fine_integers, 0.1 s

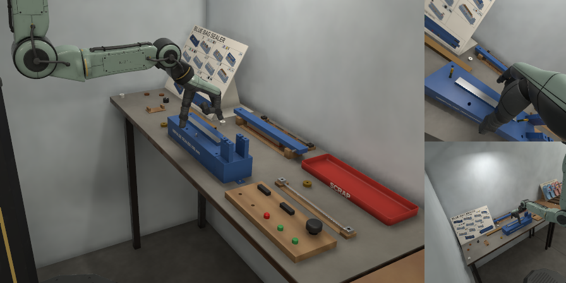R 505 -46 108, 0 -1 -100, 100 -9 0, 80, tips 19 -11 148, 21 123 149, 8 53 94, -13 49 80. Base. Camera -225 -1154 671, 51 74 -43, 83 -56 2
50507,-4589,10818,23152,21071,-100,8047,1919,-1141,14768,2086,12322,14914,752,5311,9387,-1344,4853,7977,0,0,0

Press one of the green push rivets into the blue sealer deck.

50510,-4588,10809,23152,21075,-103,8098,1924,-1250,14735,1919,12553,14879,739,5198,8972,-1343,4848,8023,1,-1,-1
